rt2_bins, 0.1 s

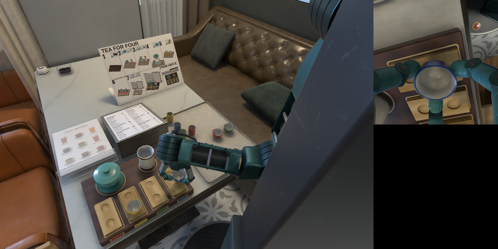R 146 263 89, 1 0 -100, -100 9 -1, 41, tips 0 -30 152, 25 14 152, -25 14 152. Base. Camera -259 191 726, 72 8 -69, 13 -99 2

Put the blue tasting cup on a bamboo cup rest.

0 125 129 127 128 128 128 209 128 128 128 128 128 128 128 128 128 128 128 128
